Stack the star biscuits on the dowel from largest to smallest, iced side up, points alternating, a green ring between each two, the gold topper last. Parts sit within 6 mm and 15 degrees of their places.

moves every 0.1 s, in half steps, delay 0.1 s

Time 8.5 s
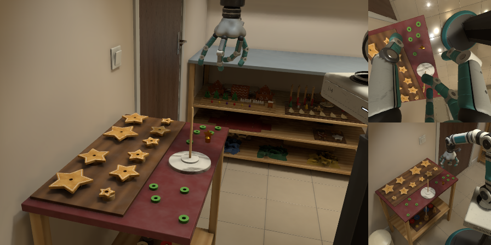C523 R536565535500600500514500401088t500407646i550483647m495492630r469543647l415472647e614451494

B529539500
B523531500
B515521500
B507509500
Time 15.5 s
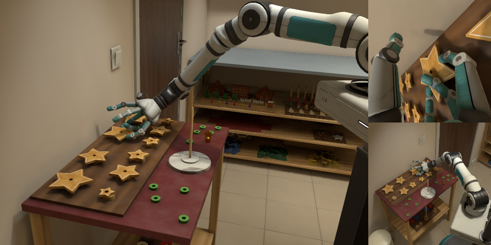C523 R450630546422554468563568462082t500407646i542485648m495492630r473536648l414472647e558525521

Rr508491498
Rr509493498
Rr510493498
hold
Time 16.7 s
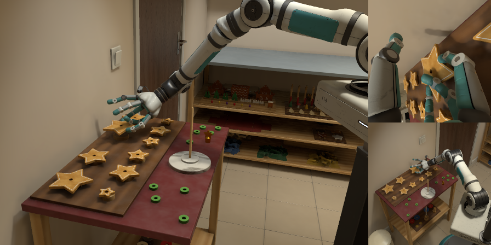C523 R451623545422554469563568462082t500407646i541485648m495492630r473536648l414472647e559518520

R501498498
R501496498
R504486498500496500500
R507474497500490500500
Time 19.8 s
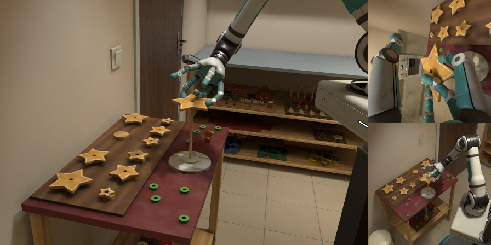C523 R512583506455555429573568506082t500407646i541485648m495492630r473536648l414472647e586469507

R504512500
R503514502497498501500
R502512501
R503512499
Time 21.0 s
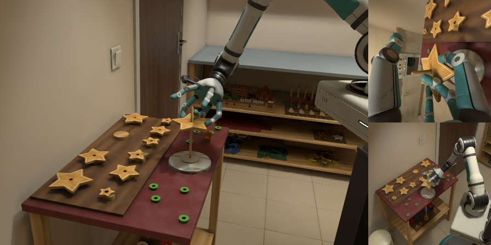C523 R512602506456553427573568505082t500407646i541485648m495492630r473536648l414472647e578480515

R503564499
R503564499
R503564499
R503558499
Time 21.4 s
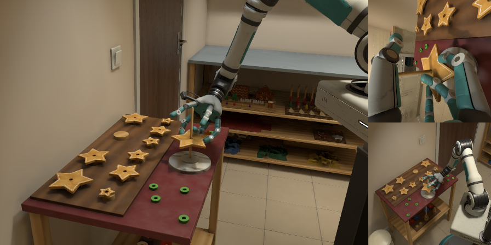C523 R512616506456553427573568505082t500407646i541485648m495492630r473536648l414472647e573490520

R503550499
R503542499
R503532499
R503520499
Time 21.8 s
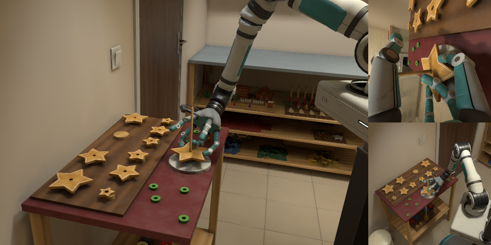C523 R512628507456553427573568505082t500407646i541485648m495492630r473536648l414472647e569501524

R501512498
R501504498
hold
R503498499
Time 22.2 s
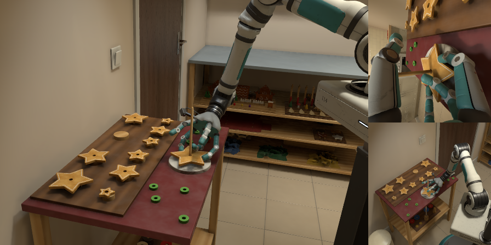C523 R512630507456553428573568505082t500407646i541485648m495492630r473536648l414472647e569503525

hold
Ri508498500m497496492r497504500
Ri513496500m494491487r495507500
Rm494491487r493510500
Ri508497499m495494488r496506499
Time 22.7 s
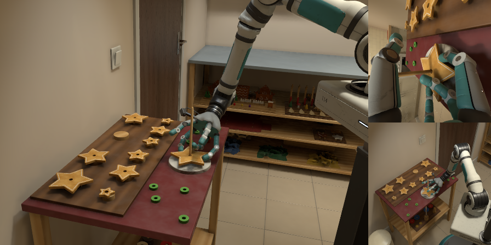C523 R512630507456553428573568505089t500407646i549483648m491487622r470539648l414472647e569503525

Ri500501499m497497491r500501499
Ri496502499m498499493r502498499
Ri496503499m499499494r502498499
Rm500499494
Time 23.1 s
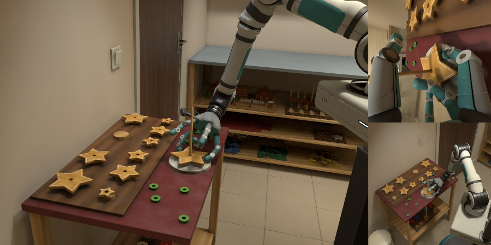C523 R512630507456553428573568505096t500407646i551483647m487483611r469542648l414472647e569503525

Rm500499494
Rm500500494
Ri499500500m500500494
Rm500500494
Rm500500494
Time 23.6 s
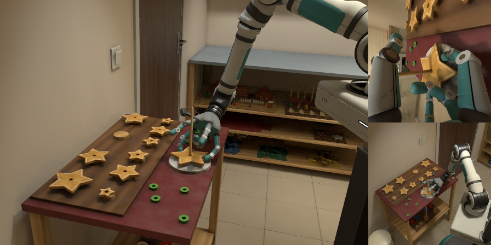C523 R512630507456553428573568505095t500407646i549484647m487482602r470541647l414472647e569503525

R503496499m500501494
R504484498m501501495
R504470498m501501496
R503452499503502499500
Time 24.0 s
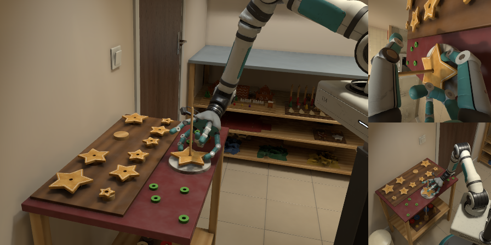C523 R513628506456553428573568505094t500407646i549484647m487483595r470541647l414472647e569502524

R504436500504504498500m500500499
R506418501507506497500
R507406500507506497500
R504400493508508495500
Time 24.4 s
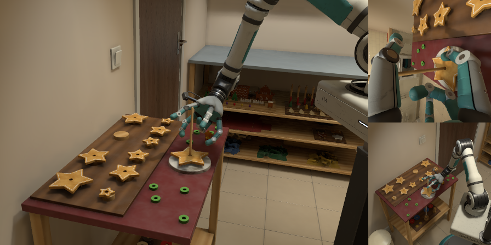C523 R513611507454557432574567505094t500407646i549484647m488483593r470541647l414472647e576484518

R502402485509508494500
R496416472509510494500
R490434459509510494500
R485452440510510492500
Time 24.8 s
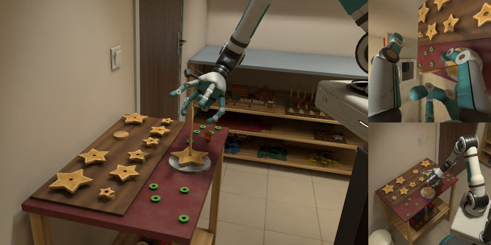C523 R512593502452564440578563504094t500407646i549484647m488483593r470541647l414472647e585468504

R483466424510510492500
R486484412507510493500
R492500406507508493500
R498520415508508495500
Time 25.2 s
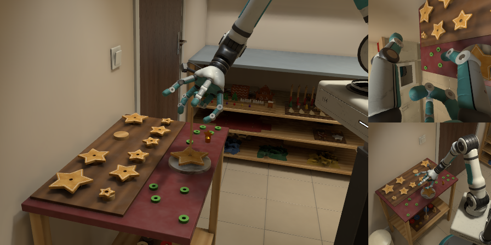C523 R509589486452570447581558502094t500407646i549484647m488483593r470541647l414472647e587461493

R503538429505508496500
R506562445505506496500
R508580456504504498500
R511592467502504497500
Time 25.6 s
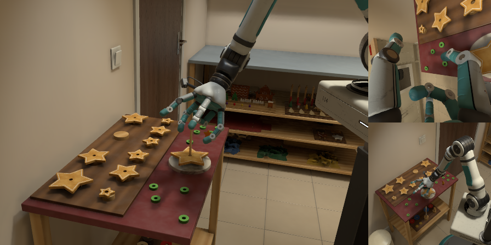C523 R509600472452574453584555500094t500407646i549484647m488483593r470541647l414472647e583461486

R514596478
R512590488503502499500
R510578495503502499500
R508558498
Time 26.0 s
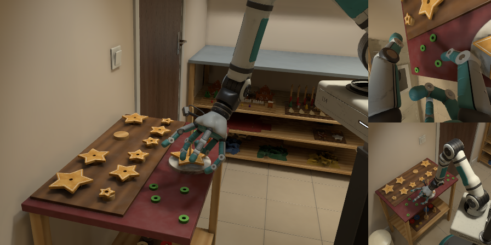C523 R511620467452575455585553499094t500407646i549484647m488483593r470541647l414472647e568473488

R507542500
R504526500
R503516499
R503506499
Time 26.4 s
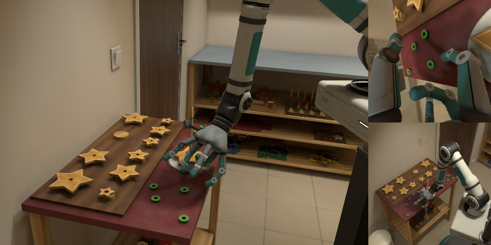C523 R512629467452575455585553499094t500407646i549484647m488483593r470541647l414472647e561482490

hold
hold
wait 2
R501498503
hold
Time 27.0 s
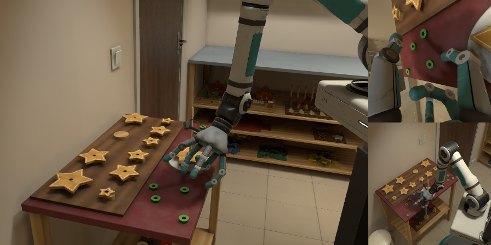C523 R512629467452575455585553499094t500407646i549484647m488483593r470541647l414472647e561482490

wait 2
Ri491503501r506492501
Ri491503502r506492502
Ri491503501r506492501
Ri490504500r507491500
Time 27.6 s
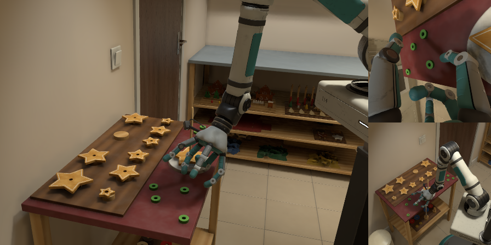C523 R512629467452575455585553499090t500407646i543486648m488483593r473537648l414472647e561482490

Ri489504499r508490499
Ri489504499r507490499
Ri490503499r506492499
hold
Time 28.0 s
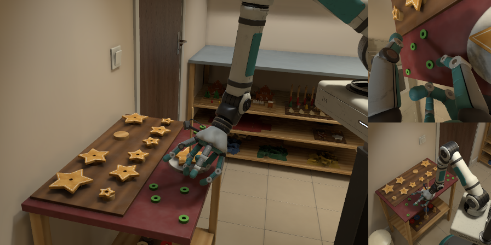C523 R512629467452575455585553499082t500407646i532490648m488483593r481526648l414472647e561482490

hold
hold
R492506490
R482512480
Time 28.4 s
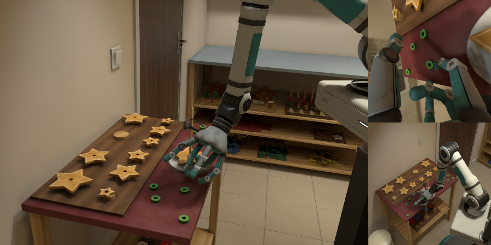C523 R512629467452575455585553499078t500407646i526492647m488483593r484522647l414472647e561482490

R477516476
R479518480
R489518487
R495514492
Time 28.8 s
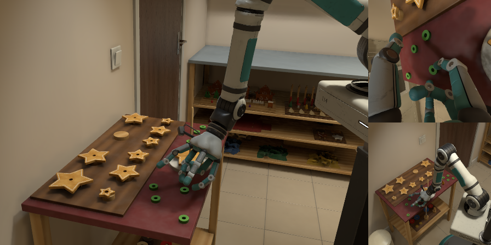C523 R508633463452575455585553499078t500407646i526492647m488483593r484521647l414472647e557486486

hold
R500500500500502500500
hold
R502498501
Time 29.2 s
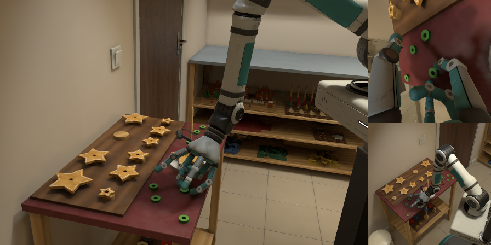C523 R507635462452576455585553499078t500407646i526492647m488483593r484521647l414472647e555488486

Ri493502500r505493500
Rr505494500
Ri493502500r505494500
Ri492503499r504494499
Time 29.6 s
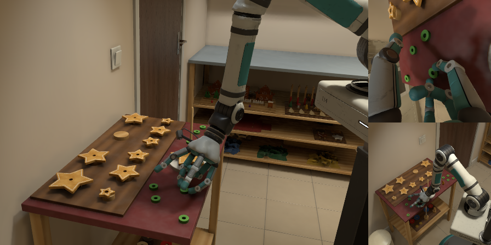C523 R507635462452576455585553499073t500407646i520494647m488483593r489516647l414472647e555488486

hold
hold
Ri495502499r503497499
Ri495502499r504497499
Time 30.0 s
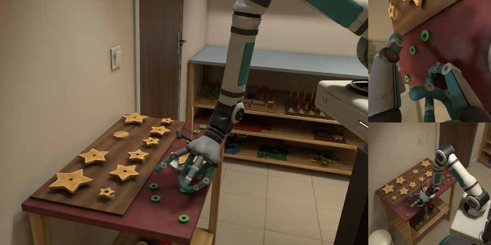C523 R507635462452576455585553499071t500407646i515495647m488483593r490512647l414472647e556488486

Ri493503499r505496499
Ri493503498r506496498
Ri493504497r507496497
Ri493505495r508497496
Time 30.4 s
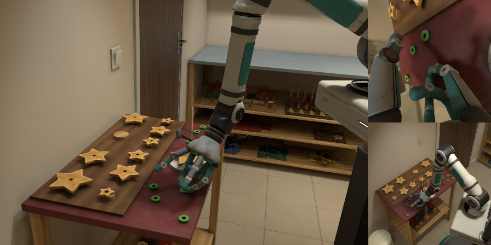C523 R507635462452576455585553499070t500407646i513494648m488483593r490511648l414472647e556488486

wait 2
R502492501
R502480501
R501466503
R501462505
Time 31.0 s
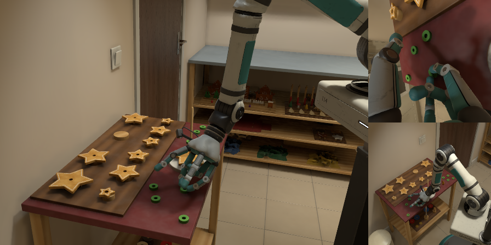C523 R507633462452576455585553499070t500407646i513495648m488483593r492513648l414472647e557486485

R501474505
hold
R503498499
hold
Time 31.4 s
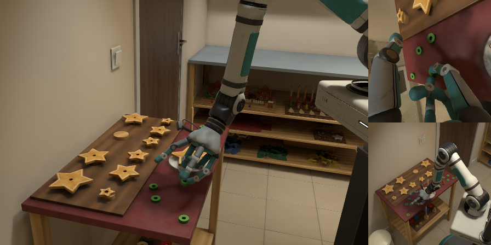C523 R507628463452576455585553499071t500407646i513494647m488483593r493514648l414472647e560482485

R502496501
R502484504500496500500
R503470507500494500500
R503454511500492500500
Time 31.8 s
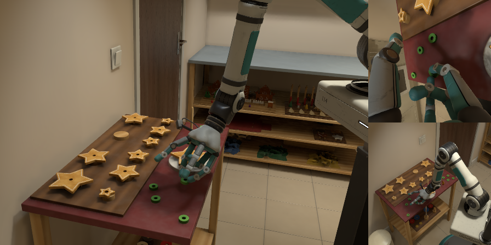C523 R507625463453576454585553500071t500407646i513494647m488483593r493514648l414472647e562479485

R503442518500490500500
R503428530500490500500
R504420543500490500500
R504414554500488500500
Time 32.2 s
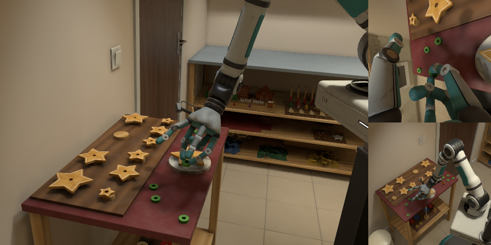C523 R507613468456576452585553506071t500407646i513494647m488483593r493514648l414472647e569472486

R506412562498488499500
R507414570498488499500
R509418573500488500500
R509426578500488500500
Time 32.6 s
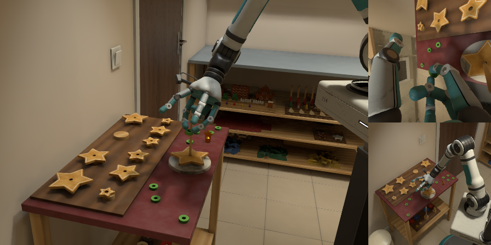C523 R509592484461576448583553514071t500407646i513494647m488483593r493514648l414472647e585461490

R510436579500490500500
R509458573500490500500
R507476565498492499500
R506490548
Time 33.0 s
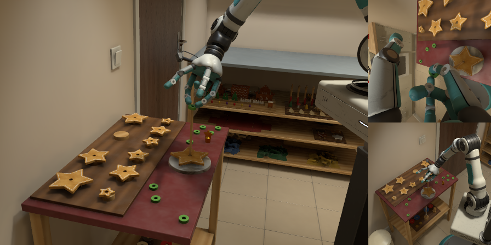C523 R511583498464575445582553519071t500407646i513494647m488483593r493514648l414472647e590460493

R505496534500498500500
hold
R502500504
hold
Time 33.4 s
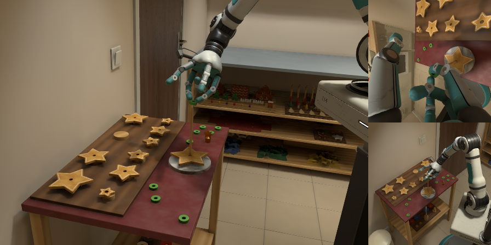C523 R511582504465575444582553520071t500407646i513494647m488483593r493514648l414472647e589461497

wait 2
R501504498501500498500
R499510497
R499512497
R501512498
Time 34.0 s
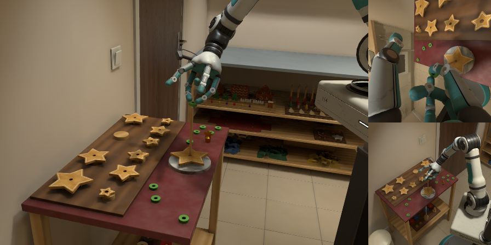C523 R511584504466576445583552521071t500407646i513494647m488483593r493514648l414472647e588462497

R503512499
R503512499
R503518499
R503526499
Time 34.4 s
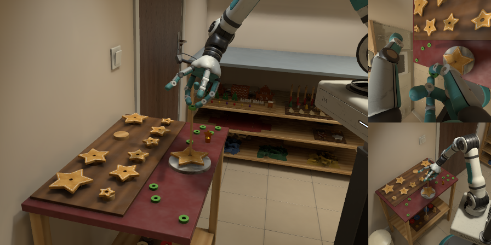C523 R511587504466576445583552521071t500407646i513494647m488483593r493514648l414472647e587463498

R503538499
R503548499
R503556499
R503562499
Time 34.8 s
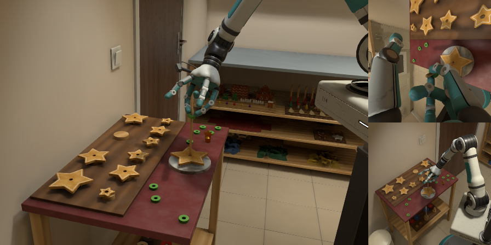C523 R511596504466576444583552521071t500407646i513494647m488483593r494514648l414472647e581469502

R503564499
R503564499
R503564499
R503562499
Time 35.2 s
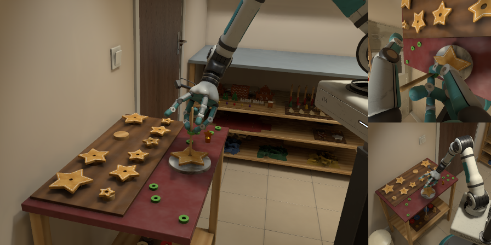C523 R511611504466576444583552521071t500407646i513494647m488483593r494515648l414472647e574478508

R503556499
R503548499
R503540499
R503530499
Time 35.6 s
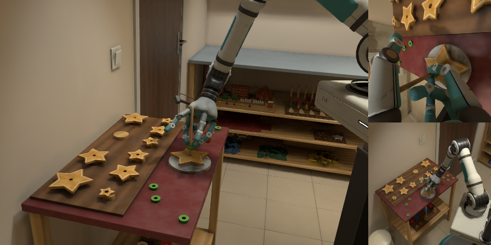C523 R511623504466576444583552521071t500407646i513494647m488483593r494515648l414472647e569485511

R503520499
R503512499
hold
R501500498
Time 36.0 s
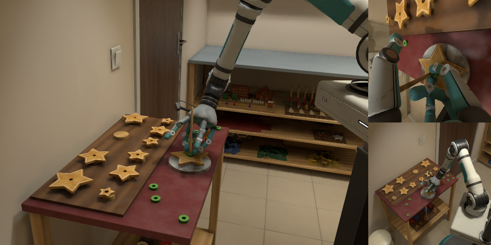C523 R511627504466576444583552521070t500407646i513494647m488483593r493514648l414472647e568488512

R501500498
hold
Ri507498500r495506500
Rr496507500
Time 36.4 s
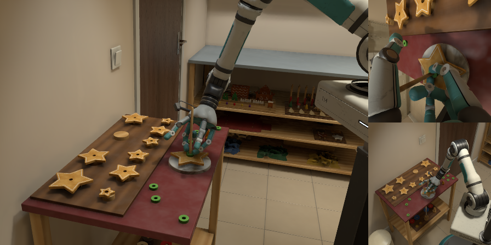C523 R511627504466576445583552521070t500407646i513493647m488483593r493513648l414472647e568488512

Ri507497500
Ri508497500r495507500
Ri505500500r496502500
hold
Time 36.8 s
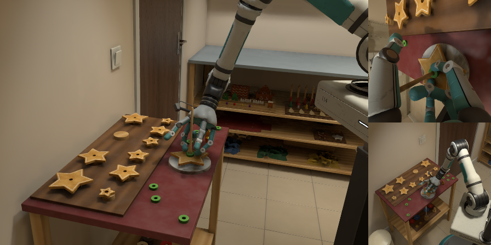C523 R511627504466576445583552521075t500407646i520491647m488483593r489520647l414472647e568488512

Rr499499500
hold
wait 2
R503484499
R502468501
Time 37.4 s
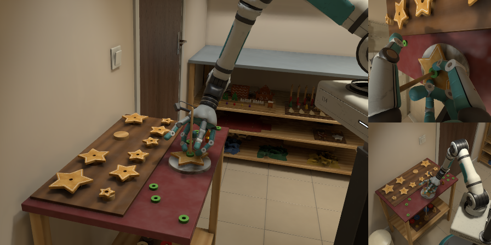C523 R511627504466576445583552521076t500407646i523492647m488483593r486520647l414472647e568488512

R504452509497502501500
R504440516496506502500
R504426528495508504500
R500420535492510505500
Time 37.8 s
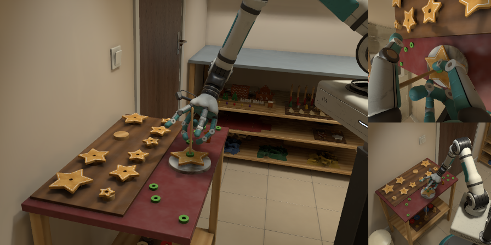C523 R511614508463574444583554516076t500407646i523492647m488483593r486520647l414472647e575479510

R488428535492510505500
R472442527492510505500
R452460517493510507500
R436474505493510507500
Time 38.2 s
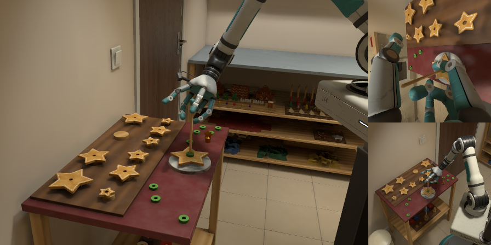C523 R506602513456570443582557508076t500407646i523492647m488483593r486520647l414472647e579475510

R421490491494510506500
R409502477494510506500
R405514463493510507500
R408522455493510507500
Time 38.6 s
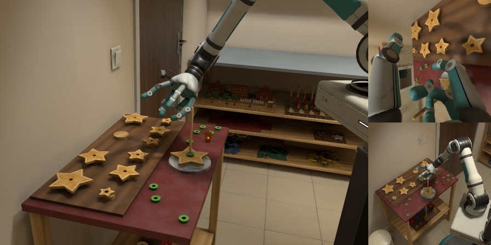C523 R488601511450565443579561499076t500407646i523492647m488483593r486520647l414472647e573479509

R416528446496510507500
R421530438497508505500
R424532432497508505500
R428534430497508505500
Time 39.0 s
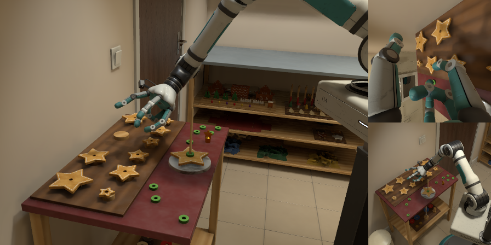C523 R467608497443561444577564492076t500407646i523492647m488483593r486520647l414472647e560490502

R431534429497508505500
R431534429497508505500
R429536428499506506500
R429536428499506506500
